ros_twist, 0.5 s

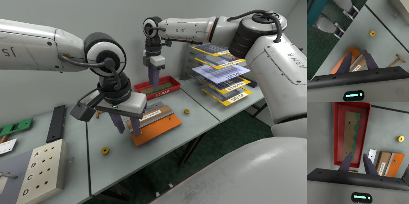R 563 -240 82, 1 -1 -100, -100 -3 -1, 43. L 352 -43 79, 1 -1 -100, 64 77 0, 46. Base. Camera 144 -36 402, 65 -32 -69, -44 -90 0

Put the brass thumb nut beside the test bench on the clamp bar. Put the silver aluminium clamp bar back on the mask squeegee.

right_twist: {linear: {x: -0.142, y: 0.153, z: -0.007}, angular: {x: 0.00, y: 0.00, z: 0.02}}
right_gripper: {position: 0.032}
left_twist: {linear: {x: 0.003, y: 0.177, z: -0.022}, angular: {x: 0.01, y: 0.00, z: 1.31}}
left_gripper: {position: 0.046}
cmd_vel: {linear: {x: 0.000, y: 0.000}, angular: {z: 0.000}}
